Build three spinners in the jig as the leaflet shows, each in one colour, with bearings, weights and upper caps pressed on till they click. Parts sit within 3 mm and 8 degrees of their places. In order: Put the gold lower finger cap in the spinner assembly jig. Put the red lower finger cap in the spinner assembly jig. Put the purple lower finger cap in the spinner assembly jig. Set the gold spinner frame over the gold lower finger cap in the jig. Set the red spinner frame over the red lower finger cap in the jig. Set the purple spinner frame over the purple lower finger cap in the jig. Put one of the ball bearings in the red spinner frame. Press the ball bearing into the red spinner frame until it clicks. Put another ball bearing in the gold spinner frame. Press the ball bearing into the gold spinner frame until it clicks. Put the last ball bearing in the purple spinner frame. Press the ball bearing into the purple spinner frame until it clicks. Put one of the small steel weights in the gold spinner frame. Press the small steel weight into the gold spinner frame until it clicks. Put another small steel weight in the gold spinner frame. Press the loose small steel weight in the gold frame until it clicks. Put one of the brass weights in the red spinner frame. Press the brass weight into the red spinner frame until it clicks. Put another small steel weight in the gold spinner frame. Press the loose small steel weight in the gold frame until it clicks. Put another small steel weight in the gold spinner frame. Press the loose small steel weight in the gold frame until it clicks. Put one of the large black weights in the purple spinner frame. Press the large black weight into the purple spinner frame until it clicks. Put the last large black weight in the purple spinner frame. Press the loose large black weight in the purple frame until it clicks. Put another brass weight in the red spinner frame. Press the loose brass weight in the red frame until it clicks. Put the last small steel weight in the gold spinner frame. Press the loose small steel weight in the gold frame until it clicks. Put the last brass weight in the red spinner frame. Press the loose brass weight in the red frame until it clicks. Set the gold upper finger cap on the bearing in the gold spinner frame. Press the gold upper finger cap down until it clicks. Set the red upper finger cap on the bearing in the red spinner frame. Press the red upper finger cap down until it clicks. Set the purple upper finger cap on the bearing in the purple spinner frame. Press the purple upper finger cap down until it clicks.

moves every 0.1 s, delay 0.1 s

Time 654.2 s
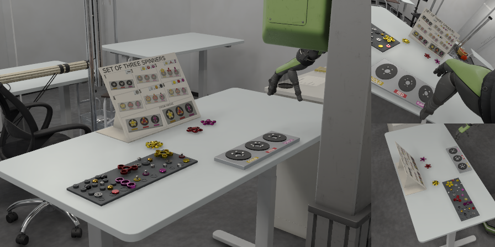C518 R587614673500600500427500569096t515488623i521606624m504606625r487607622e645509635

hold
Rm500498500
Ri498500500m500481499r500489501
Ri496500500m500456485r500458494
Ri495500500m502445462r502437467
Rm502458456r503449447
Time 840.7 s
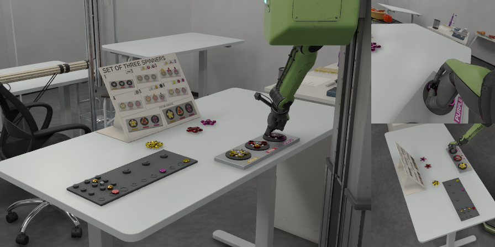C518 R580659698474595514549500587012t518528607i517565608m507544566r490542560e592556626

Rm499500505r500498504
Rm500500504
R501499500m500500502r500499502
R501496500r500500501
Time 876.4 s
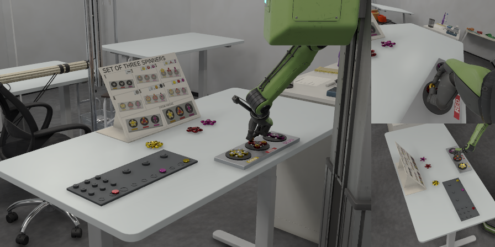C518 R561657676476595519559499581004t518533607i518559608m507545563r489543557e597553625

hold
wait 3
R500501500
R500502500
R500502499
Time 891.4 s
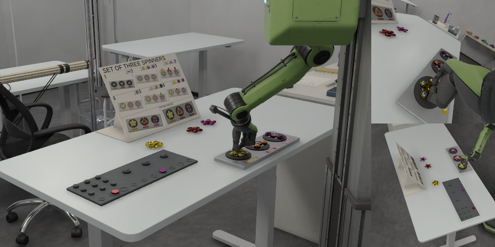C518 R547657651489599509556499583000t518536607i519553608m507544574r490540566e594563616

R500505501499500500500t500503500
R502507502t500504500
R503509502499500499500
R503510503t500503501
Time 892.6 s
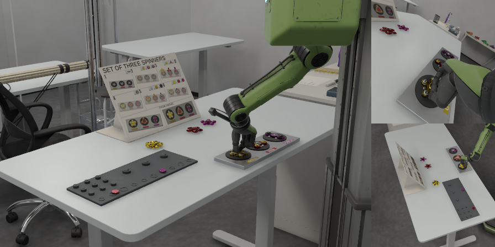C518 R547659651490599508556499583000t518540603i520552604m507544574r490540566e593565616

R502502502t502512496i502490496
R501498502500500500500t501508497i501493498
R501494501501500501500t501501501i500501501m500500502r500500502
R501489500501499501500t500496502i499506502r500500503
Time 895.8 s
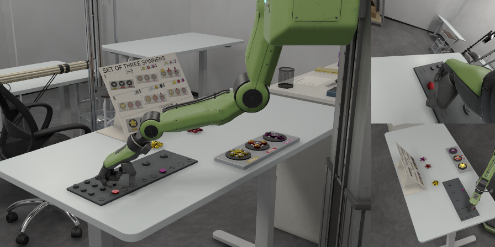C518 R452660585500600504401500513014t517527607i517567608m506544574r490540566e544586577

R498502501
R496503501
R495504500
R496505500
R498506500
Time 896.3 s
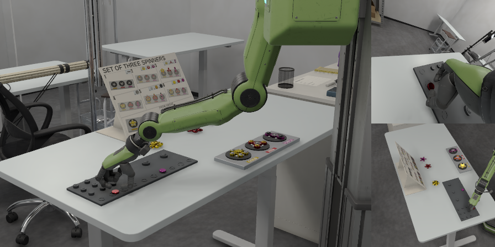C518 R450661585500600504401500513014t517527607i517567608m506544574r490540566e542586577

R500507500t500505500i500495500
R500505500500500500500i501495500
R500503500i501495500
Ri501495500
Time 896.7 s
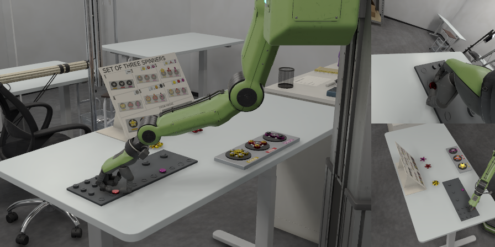C518 R450664585501600504401500513009t517530607i518564608m506544574r490540566e541585577

Rt500499499i500498499
Rt500501498i500497498m500500497r500500497
Rt501501498i500498498
Rt501504499i500497499m500500497r500500497
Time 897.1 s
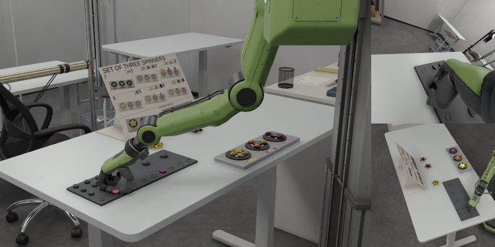C518 R450664585500600504401500513009t517529606i518562608m507544573r490540565e540585577

Rm500500497r500500497
R500499500t500503499m500500497
R500495500m500500497r500501498
R501489501
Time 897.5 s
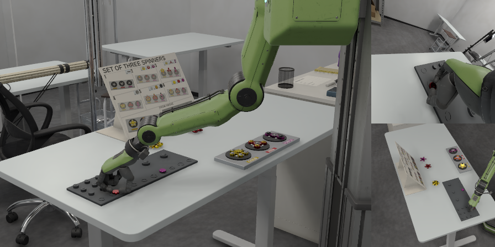C518 R450664585500600504401500513007t518530606i518562608m507544569r490540561e541585577

R508481506501501500500
R518476513501503501500m500500499r499501499
R531479523502505502500
R541485532502505502500
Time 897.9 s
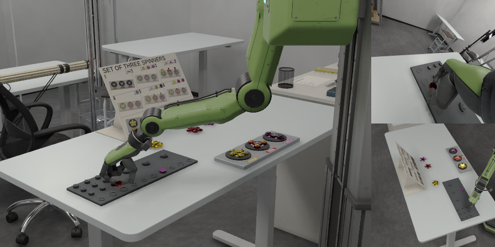C518 R454656588500600505401499515007t518531606i518562608m507544567r490541560e548586579

R546490535503505502500
R546493536503505503500
R546495537502504503500
R547495536502502502500
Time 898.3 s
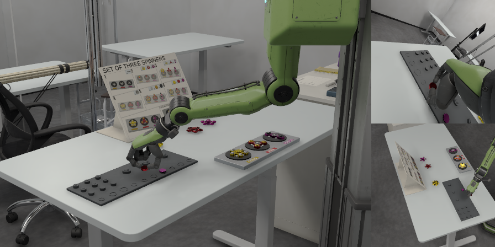C518 R473651602497600509403495523007t518531606i518562608m507544567r489542559e569584592

R547496536502500502500
R547497537501499502500
R546498537500497502500
R546499537499495501500
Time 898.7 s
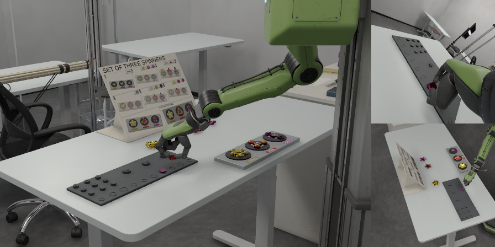C518 R493649618493599512403491524007t518531606i518562608m507544567r489542559e587572608

R546500537498494499500
R546500536497494498500
R546501536496493497500
R545501536496493496500
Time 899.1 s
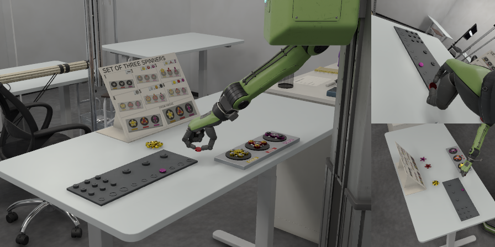C518 R514649634493599508402492515007t518531606i518562608m507544567r489542559e596554625

R546502537497494496500
R546502537497496496500
R546503537497498497500
R546503536498501498500
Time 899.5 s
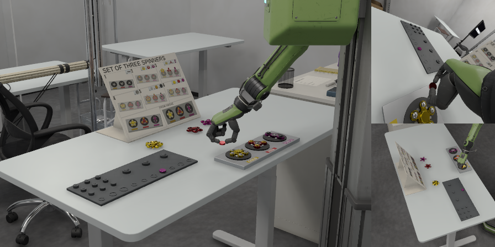C518 R534650650498600502400498507007t518531606i518562608m507544567r489542559e596541634

R546505535499504498500
R545506534500507499500
R539508530501510499500
R532509524502511498500
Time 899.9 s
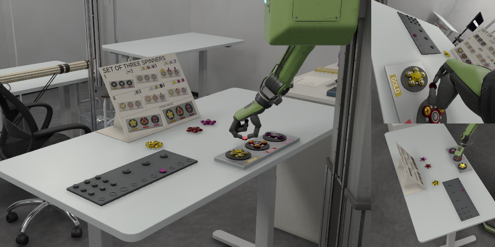C518 R555652665500600500401500512007t518531606i518562608m507544567r489542559e598542633

R522509516502509499500
R511509509502506499500
R504506504502504499500
hold
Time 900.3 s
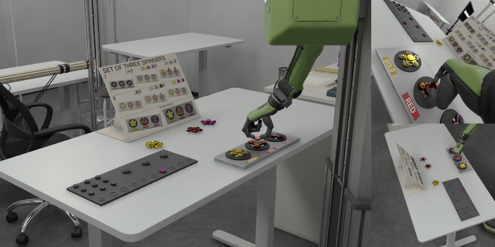C518 R565655673501600502403501525007t517531606i518562608m507544567r489542559e598547630

hold
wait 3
Ri501496498
hold
hold
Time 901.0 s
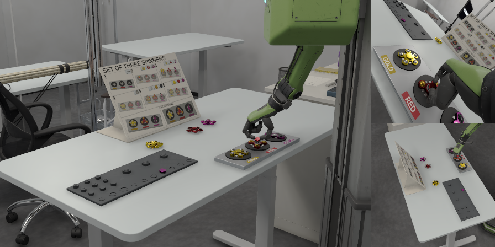C518 R565656673502600502404501527007t518531606i518562608m507544567r489542559e598548629

R500501500
R500502499
R500503499500501500500
R500503500
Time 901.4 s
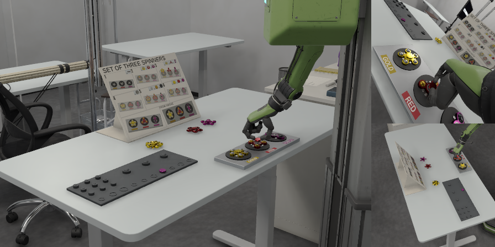C518 R565656673502600503404501527007t518531606i518562608m507544567r489542559e598548629

R500503500501501501500
R500503500
R500503499500501500500
Rt500501500i500497499
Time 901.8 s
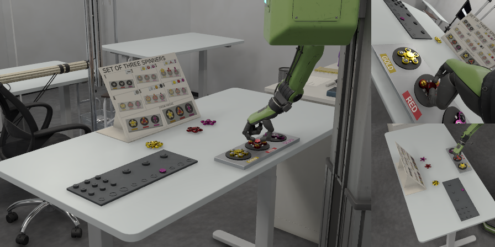C518 R565658673501600504404500528007t518531606i518562608m507544567r489542559e597550628

R500501500i500499500
R500501500500500500500t500499500i500501500
Rt500498500i500503500
Rt500496500i500504500
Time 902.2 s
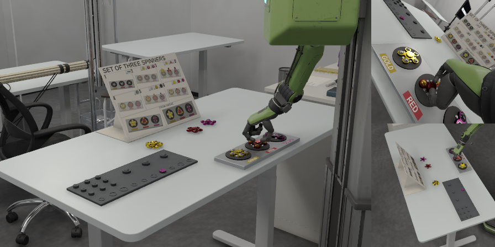C518 R565658673501600504404500529007t517531607i518562608m507544567r489542559e597550628

Rt500498500m500500502r500499501
Rm500500504r500499504
Rm500500505r500499505
Rm500500505r501499505
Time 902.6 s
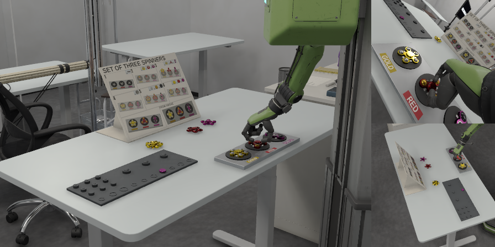C518 R566658673501600504404500529012t517528607i518566608m507544569r489541561e597551627

hold
hold
R500497500500499500500r500500501
R500494500499498500500t500504500i500496500m500500501
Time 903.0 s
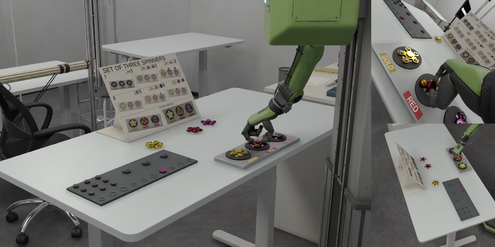C518 R566658673501600504404500529012t517528607i518566608m507544573r490540565e597551627

R500495500t500505500i500495500
R500497500i500495500
R500497500500499499500i500495500
Rt500501500i501495500
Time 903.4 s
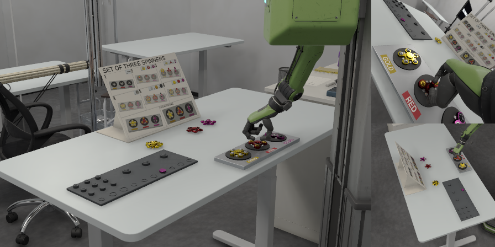C518 R565657673501600503404501527006t518532607i518562608m507544574r490540566e597549629

R500500499500500500500t500502500i501495500
R500502499t500503500i501495500
R500502500500501500500t500503500i500495500
R500502500500501500500t500503500i500495500
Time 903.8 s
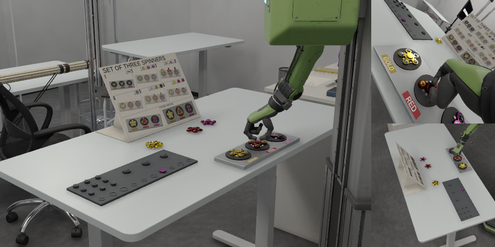C518 R566657673502600503404501527000t517534607i519556608m507544574r490540566e598548629

R500502500t500503500
R500503500501501500500t500503499
R500505500501502501500t500504499
R500507501501503501500t500504500
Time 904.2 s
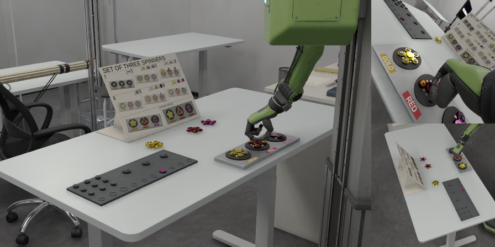C518 R565658673502600504404501528000t518538607i519551608m507544574r490540566e597550628

R501509501502503500500t500504500
R501511501502502500500
R501511501501502500500
R501512501
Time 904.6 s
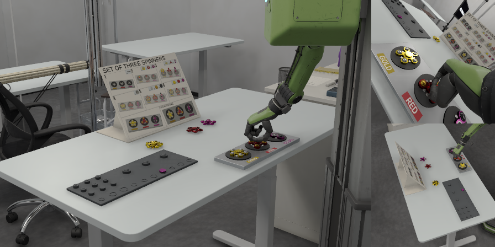C518 R565658673500600506405498531000t517540605i520551606m507544574r490540566e596552627

hold
R502511501500501499500t500502502
hold
Rt500497502i499503503
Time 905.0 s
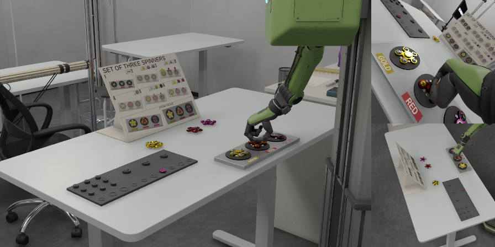C518 R565659674500600506405498532000t517539604i520550605m507544574r490540566e595553626

Rt501503499i500498500m500500499r500500499
R502507500500500499500t501509496i501494497m500500497r500500497
R502503499499498498500t502512496i502492497m500500498
R502498498498497498500t501508498i501495499r500500499
R502495497498497499500t500502501i499502502m500500501r500500501
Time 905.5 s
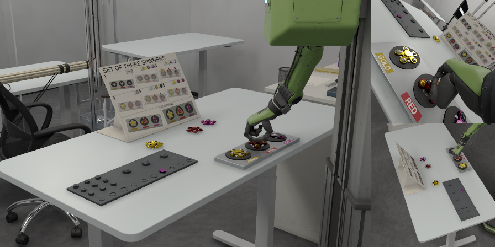C518 R565659674501600505405499531000t518539603i520550604m507544572r490540564e596552627

R501491497498496499500t500497502i499507503m500500502r500500503
R499487497498496499500t500495502r500500502
R492483494497494499500t500488502i498513501
R482481489495492500500t500488502i498512500
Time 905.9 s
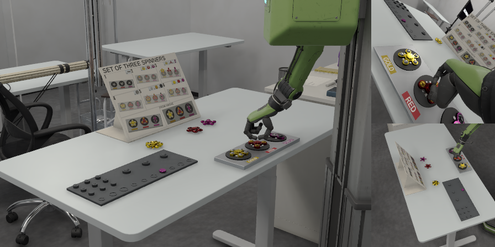C518 R565655673502600502403501526000t518538606i520556608m507544574r490540566e598547630

R469485482495493500500
R460491474496496500500t500496500
R456494470497500500500
R455496469498504501500
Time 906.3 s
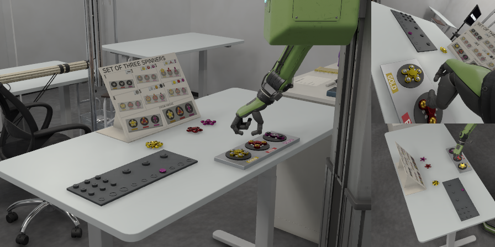C518 R553649665502600496401503516014t518526607i518567608m507544574r490540566e596539635

R455498470499507502500
R455499470500510502500
R456500470501512503500
R456501470501513504500
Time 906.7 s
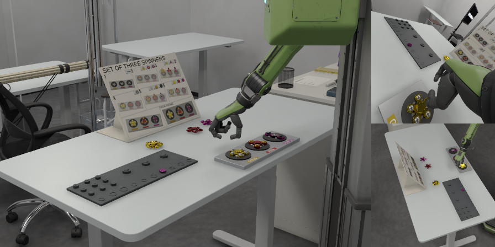C518 R533648652500600494403502526015t518526607i518568608m507544574r490540566e595540636

R456502471501514504500
R456504471501514504500
R455506471500513503500
R455507471499512502500
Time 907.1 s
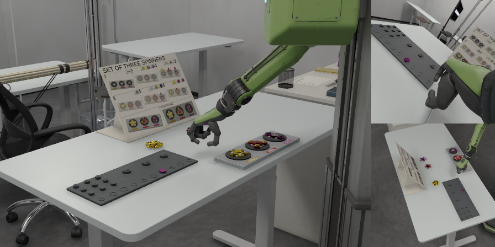C518 R513649639493600496411496546015t518526607i518568608m507544574r490540566e594554627

R455509471497511501500
R457511472496510500500
R463515476496508499500
R470517481496505499500
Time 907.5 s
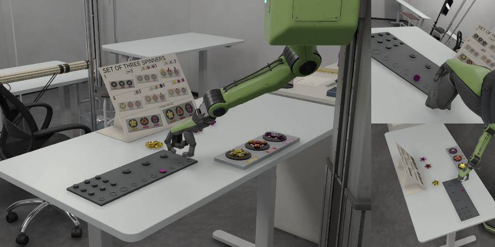C518 R494653627491599494420496560015t518526607i518568608m507544574r490540566e584572612

R482515489
R492512495499501500500
R498507499499501500500
hold
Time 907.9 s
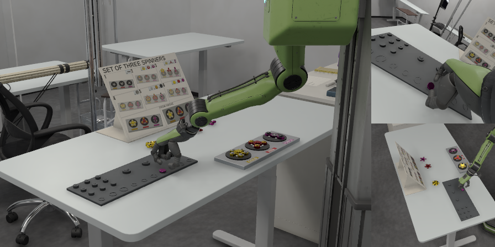C518 R485660621492599490423500564015t518526607i518568608m507544574r490540566e574579603

hold
hold
hold
R498501501
R496502503
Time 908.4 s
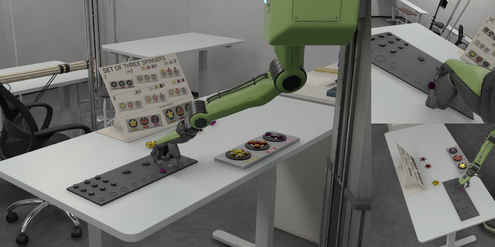C518 R485660621492599490424500565015t518526607i518568608m507544574r490540566e574579603

R496503503
R498505502
R498506502500500500500
R499507501t500505499i500496500
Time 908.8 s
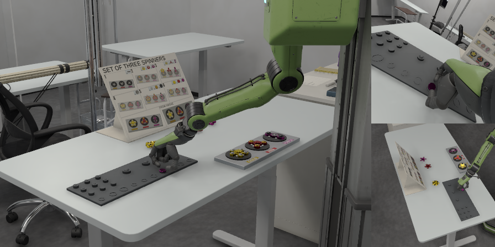C518 R483662622491599490424500565015t518526607i518568608m507544574r490540566e572580602

R500505501i500495500
R500503501i500495500
Rt500502500i501495500
Rt499498500i500499500
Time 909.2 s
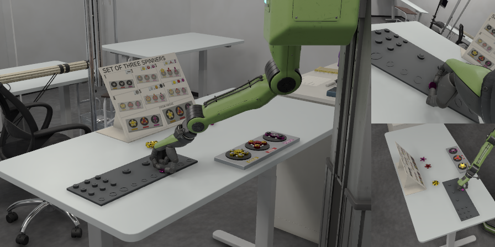C518 R483664623491599490424500565008t518530606i518563608m507544574r490540566e570580602

Rt500500499i501498499m500500499r500500499
Rm500500497r500500497
Rt500503499i500497499
Rm500500497r500500497
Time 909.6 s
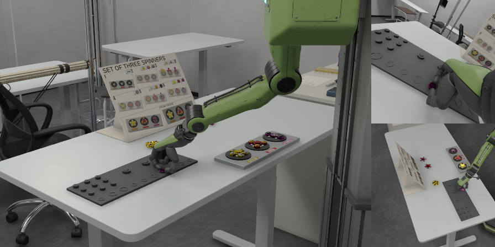C518 R483664623491599490424500565008t518529606i518562607m507544572r490540564e570580602

R500499500i500497499m500500497r500500497
R500495500m500500497
R501490500500501500500t500502499i500496499m500500497r500501498
R506482504500503500500r500501498
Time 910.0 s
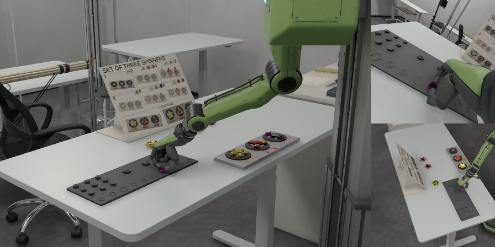C518 R483662623491599490424500565007t517531606i518562608m507544568r490540561e570580602

R514476509500505500500
R526479517499508500500
R537485525498510499500
R541490529498511499500
